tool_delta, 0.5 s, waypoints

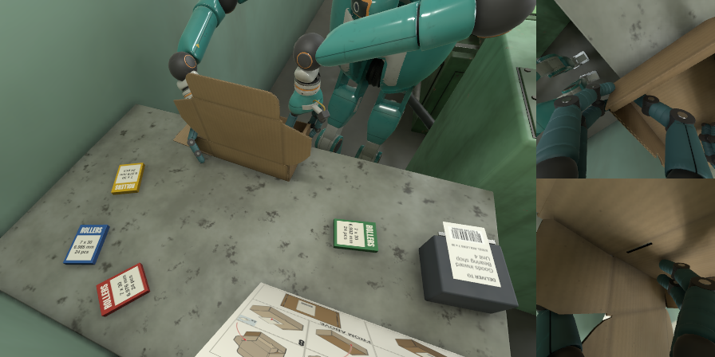R -166 551 494, 32 73 -61, 86 4 51, 91, tips 0 -55 146, 12 54 146, -12 53 147. L 71 535 533, -1 100 -1, -89 -1 -46, 21, tips 0 18 143, 12 -22 146, -12 -18 145. Base. Camera 1378, -4 81 58, 100 5 0

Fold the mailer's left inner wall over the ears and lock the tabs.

R518506515502503497506t500500499i500512500m500500500 L506498504501501514503t500502500i500498500m500498500 B500500500
